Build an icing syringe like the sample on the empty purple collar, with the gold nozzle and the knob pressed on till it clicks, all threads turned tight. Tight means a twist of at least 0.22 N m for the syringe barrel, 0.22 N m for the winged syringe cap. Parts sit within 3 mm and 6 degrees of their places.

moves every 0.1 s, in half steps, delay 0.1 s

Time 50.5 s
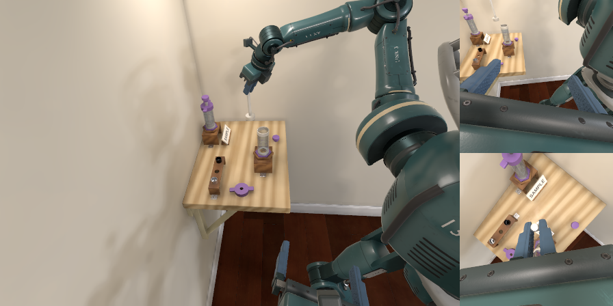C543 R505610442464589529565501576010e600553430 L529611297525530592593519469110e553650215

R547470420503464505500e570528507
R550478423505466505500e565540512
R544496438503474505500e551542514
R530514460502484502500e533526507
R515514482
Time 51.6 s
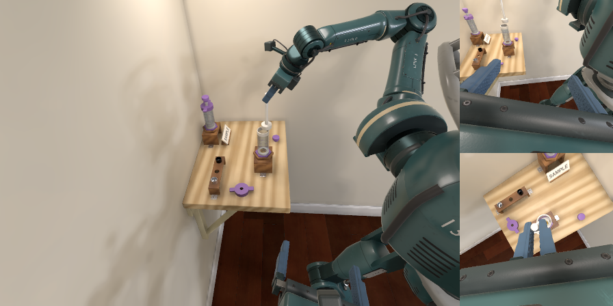C543 R517607424454586521542500591010e616562432 L529611297524530592593519469110e553650215

R487506520
R487510520
R490510513
R495510507
R500512502
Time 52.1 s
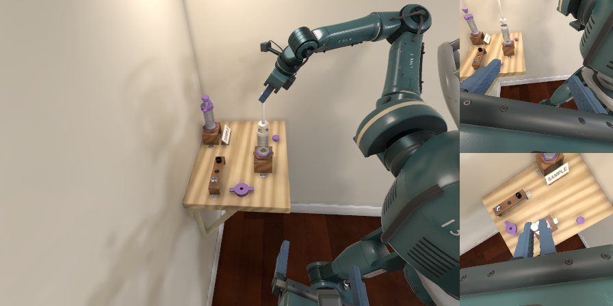C543 R515610428454586521542500591010e614562433 L529611297524530592593519469110e553650215

R500516500
R500520500
R500530500
R500542500
R500558500
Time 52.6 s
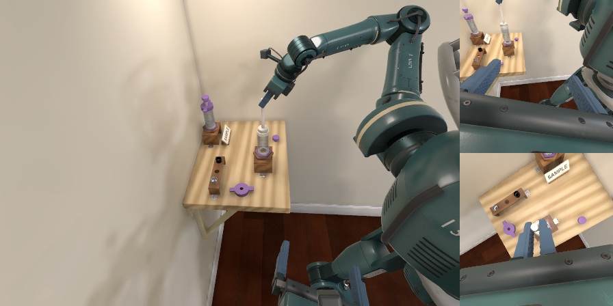C543 R515617428454586521542500591010e613563434 L529611297524530592593519469110e553650215

R498570500
R498574500
R500568500
R500554500502500500500
R500540500
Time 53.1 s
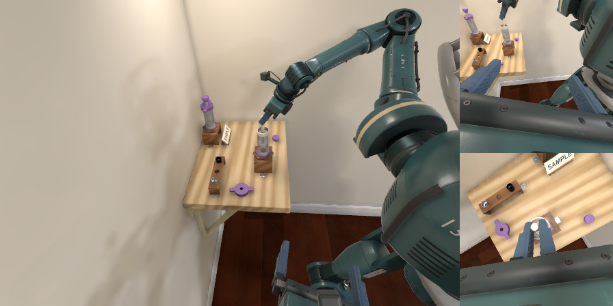C543 R515635428454586521542500591010e610566437 L529611297524530592593519469110e553650215

R500522502
R500512502
R500504500
hold
hold
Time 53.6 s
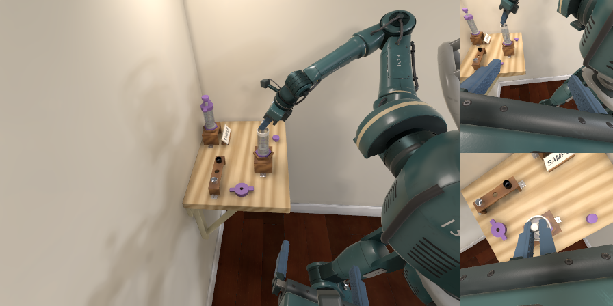C543 R515638428454586521542500591010e608566437 L529611297524530592593519469110e553650215

R500500500500500500513
hold
hold
hold
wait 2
R500470500500498498500
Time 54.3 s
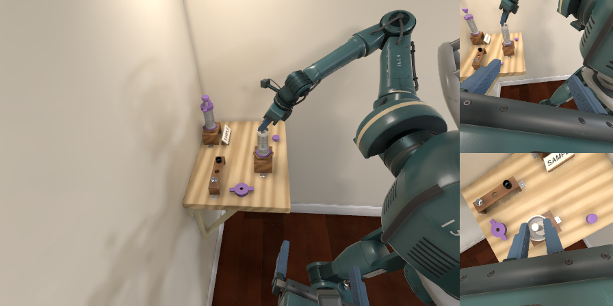C543 R515638428454586521542500591023e608566437 L529611297524530592593519469110e553650215

R499442496501494494500
R489436480503476480500
R476454460505458464500
R467496449504452458500
R466538446502452462500e392544530 L498502500
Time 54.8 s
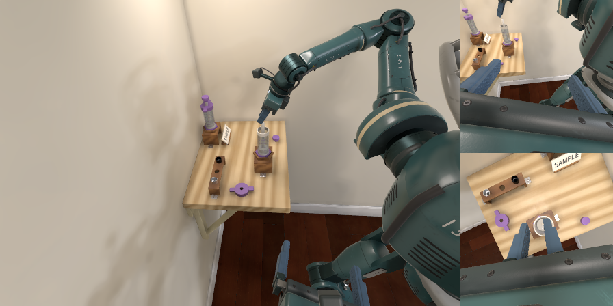C543 R511626422466593515520492598023e597567440 L529611297524530592593519469110e553650215

R469558451501456468540e399556525
R472560457498458471540e413522503 L500500500
R474560460496458473540e418474477
R470564455494458475500e412462464
R465578450493462479500
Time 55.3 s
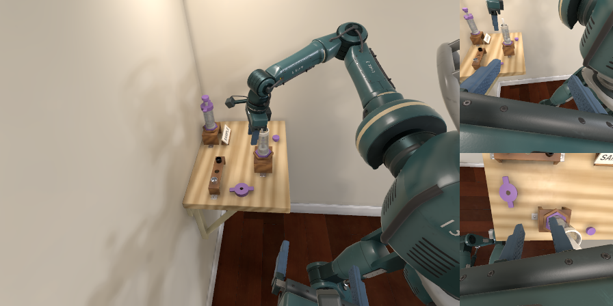C543 R504641410491599505478493597049e572569438 L529611297524530592593519469110e553650215

R461588450494474485500
R461590452497488493500
R462592456
R466592460
R473582468
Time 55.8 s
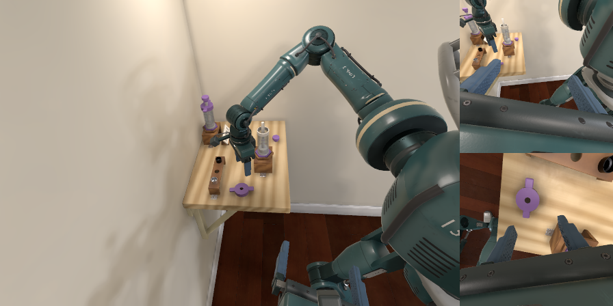C543 R495665398501600501462500593067e548571428 L529611297524530592593519469110e553650215

R481568479
R489544490
R496518497
hold
hold
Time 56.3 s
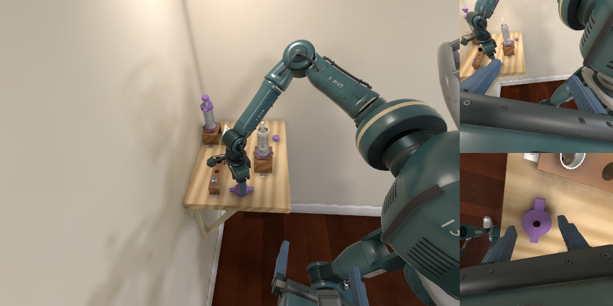C543 R491677394501600501463500593067e541574424 L529611297524530592593519469110e553650215

R500502500
R508518503498500502500
R514534504
R512542504
R504538501
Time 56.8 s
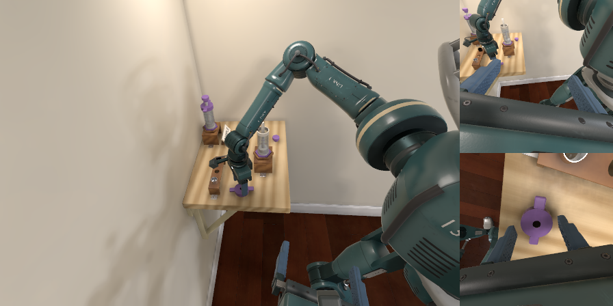C543 R493682395500600499463500593067e540577424 L529611297524530592593519469110e553650215

R500522500
hold
R500500500
R500500500500498500480
hold
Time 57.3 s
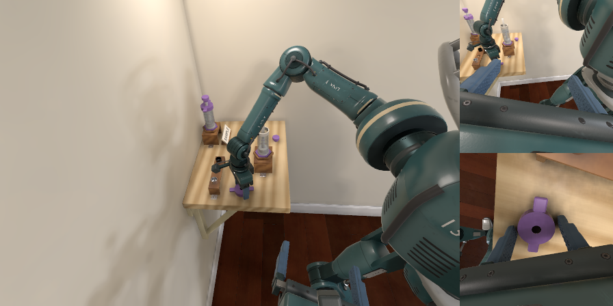C543 R494686395500600500462500593063e539578424 L529611297524530592593519469110e553650215

R500500500500500500500
hold
hold
R500500500500500500492
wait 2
R502470502500512500500
R503438505500526500500
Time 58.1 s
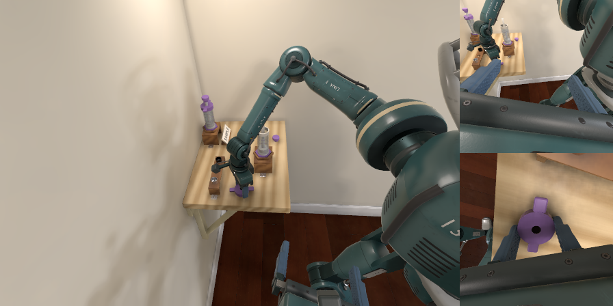C543 R494684395500600500465500594054e540577424 L529611297525530592593519469110e553650215

R512414516500550500500
R522406528500568500500
R527400536498578500500e574458530
R530402539498580500500
R532406543498580498500
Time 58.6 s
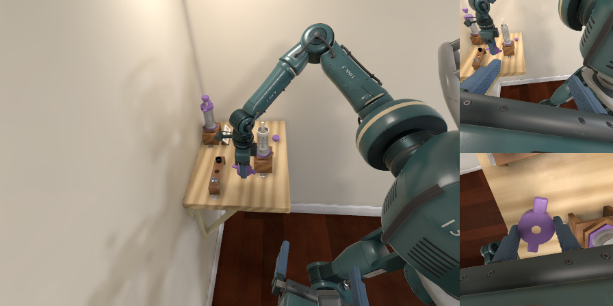C543 R499659402499600499525501597054e558565430 L529611297525530592593519469110e553650215

R534408546500578498500
R535408548500580498500
R537408548500580500500
R539412550498578500500
R539420552498576500500
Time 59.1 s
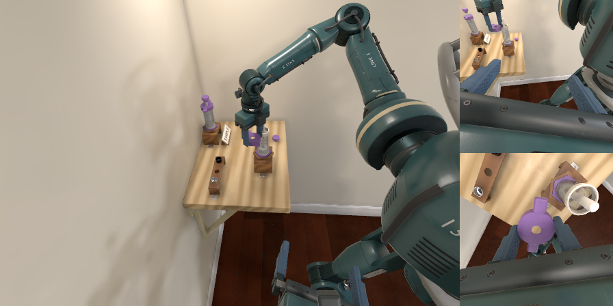C543 R508635414499600500583501556054e578556432 L529611297525530592593519469110e553650215

R533448548500560498500
R525480536500538498500
R513496520500518498500
R505500507500506500500
hold
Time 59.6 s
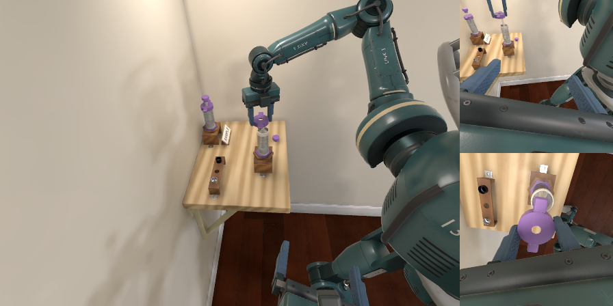C543 R513628422500600500596500527054e586553430 L529611297525530592593519469110e553650215

hold
R506502515
R512506530
R512510530
R509514520502500500500
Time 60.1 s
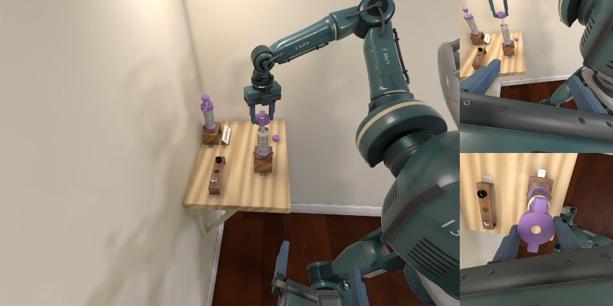C543 R515629426500600499596501527054e588554432 L529611297524530592593519469110e553650215

R504516511
R501518504
R498520500
R498520500
R500518500
